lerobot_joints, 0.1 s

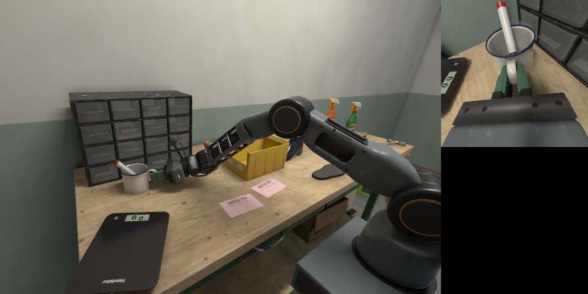R joints -21 59 76 113 48 43, 647 365 947, 39 89 -26, 92 -40 0, 13. Torso joints 512. Camera 21 543 1317, 75 -55 -38, -57 -82 5
{"j1.pos": -21.1, "j2.pos": 59.2, "j3.pos": 75.5, "j4.pos": 113.3, "j5.pos": 48.5, "j6.pos": 42.5, "grip.pos": 14, "t1.pos": 512.5}

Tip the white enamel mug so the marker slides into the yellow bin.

{"j1.pos": -21.1, "j2.pos": 58.3, "j3.pos": 76.0, "j4.pos": 113.0, "j5.pos": 48.3, "j6.pos": 43.1, "grip.pos": 1, "t1.pos": 512.5}
